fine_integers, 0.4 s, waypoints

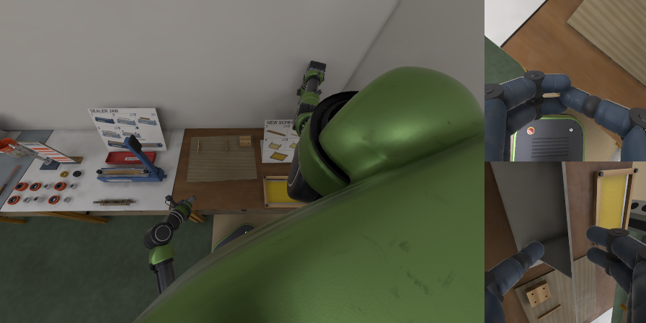R 427 -732 1090, -40 29 -87, -70 51 50, 41, tips 0 -30 145, 12 29 147, -12 29 147. L 402 63 1021, 56 -14 -82, -4 -99 14, 0, tips 0 4 130, 12 -4 131, -12 -4 131. Base. Head -37 62. Camera 84 -42 1794, 37 -28 -88, -60 -80 0
42700,-73241,109022,12887,-25176,-6676,4110,0,-2959,14544,1151,2856,14674,-1152,2867,14688,40177,6349,102099,28655,15,8745,0,0,443,12951,1151,-388,13118,-1151,-412,13096,0,0,0,-6442,10815

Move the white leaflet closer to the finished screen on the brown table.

40475,-71546,104824,12894,-25174,-6675,4181,0,-2889,14549,1152,2818,14645,-1151,2837,14644,40190,6372,102094,28640,18,8757,15,0,401,12946,1152,-332,13092,-1151,-323,13047,-1,1,1,-6437,10814
